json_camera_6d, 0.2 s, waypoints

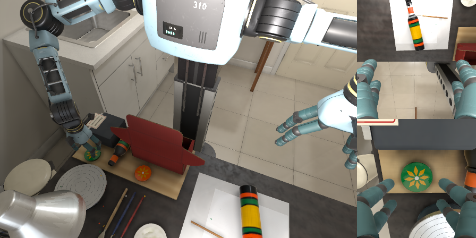R -370 117 814, -4 64 76, 93 30 -21, 64, tips 19 -40 131, 19 40 131, -19 40 131, -19 -40 131. L 281 53 415, -4 64 77, -93 -31 21, 112, tips 19 66 131, 19 -66 131, -19 -66 131, -19 66 131. Base. Camera 785, 4 -64 -76
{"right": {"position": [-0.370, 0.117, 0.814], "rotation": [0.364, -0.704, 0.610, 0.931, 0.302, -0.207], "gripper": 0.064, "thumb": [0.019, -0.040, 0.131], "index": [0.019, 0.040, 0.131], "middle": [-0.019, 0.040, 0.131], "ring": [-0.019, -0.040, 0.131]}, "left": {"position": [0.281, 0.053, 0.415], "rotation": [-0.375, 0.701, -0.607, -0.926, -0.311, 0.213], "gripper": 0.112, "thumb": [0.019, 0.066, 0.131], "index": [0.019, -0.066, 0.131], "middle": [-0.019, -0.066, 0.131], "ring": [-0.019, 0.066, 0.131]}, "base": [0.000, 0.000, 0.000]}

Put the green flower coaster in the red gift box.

{"right": {"position": [-0.370, 0.118, 0.816], "rotation": [0.364, -0.703, 0.611, 0.931, 0.302, -0.207], "gripper": 0.052, "thumb": [0.019, -0.041, 0.131], "index": [0.019, 0.041, 0.131], "middle": [-0.019, 0.041, 0.131], "ring": [-0.019, -0.041, 0.131]}, "left": {"position": [0.281, 0.053, 0.415], "rotation": [-0.375, 0.700, -0.608, -0.926, -0.311, 0.213], "gripper": 0.112, "thumb": [0.019, 0.066, 0.131], "index": [0.019, -0.066, 0.131], "middle": [-0.019, -0.066, 0.131], "ring": [-0.019, 0.066, 0.131]}, "base": [0.000, 0.000, 0.000]}
